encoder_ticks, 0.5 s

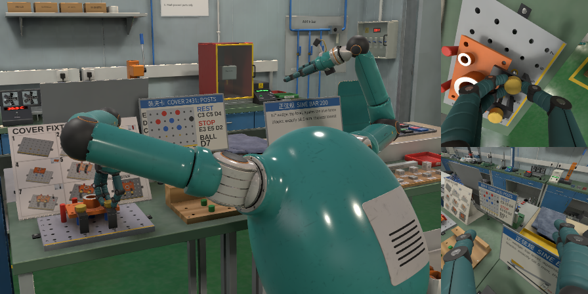R joints 31 89 70 113 96 -96 102, 405 -423 403, 88 21 -42, 28 -96 11, 126, tips 0 -75 146, 12 74 147, -12 74 147. L joints 128 81 -93 102 -74 85 -129, 523 276 87, 3 2 -100, -100 -8 -3, 19, tips 0 18 145, 12 -19 146, -12 -18 146. Torso joints 378. Base. Camera -642 956 547, 70 -68 -23, -70 -72 -1
2405,3060,2846,3335,3137,950,3213,126,0,-75,146,12,74,147,-12,74,147,3505,2968,993,3204,1200,3018,580,19,0,18,145,12,-19,146,-12,-18,146,378,0,0,2048

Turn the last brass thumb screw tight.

2405,3059,2846,3335,3137,950,3213,126,0,-75,146,12,74,147,-12,74,147,3505,2966,994,3205,1201,3017,575,26,0,23,145,12,-23,147,-12,-22,147,378,0,0,2048
